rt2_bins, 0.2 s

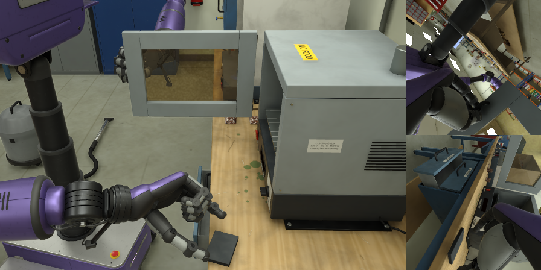R 833 -464 61, 88 -7 -47, 9 100 2, 79, tips 27 10 218, 26 154 219, 11 76 130, -17 70 116, -37 68 104. L 417 48 257, 45 -87 17, 89 46 1, 0, tips 26 -66 217, 36 -89 217, 7 -93 219, -22 -95 212, -48 -94 191. Camera 988 -1104 772, -22 82 -53, 97 25 -1

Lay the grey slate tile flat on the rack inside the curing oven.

0 130 128 126 128 128 128 136 128 128 128 128 128 128 128 128 128 128 128 128 128 128 128 128 129 128 128 128 127 255 128 128 128 128 128 128 128 128 128 128 128 128 128 128 128
